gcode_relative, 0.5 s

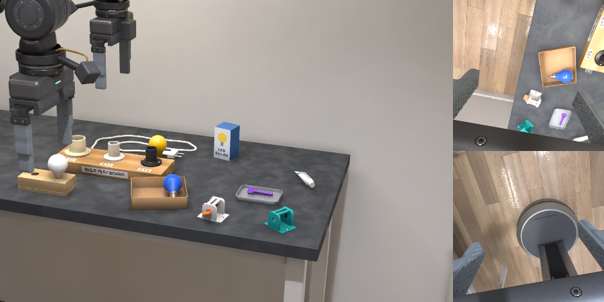R 483 64 1121, 0 0 -100, 0 -100 0, 110. L 408 484 1117, 0 0 -100, 0 100 0, 110. Camera 1008 -878 1541, -24 90 -37, 96 27 3

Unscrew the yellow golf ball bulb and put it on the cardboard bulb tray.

T1 G91 G1 X0.1 Y0.4 Z-0.2
T2 G91 G1 X-1.5 Y30.1 Z-13.8 A0.0 B0.0 C-9.6 S65.9
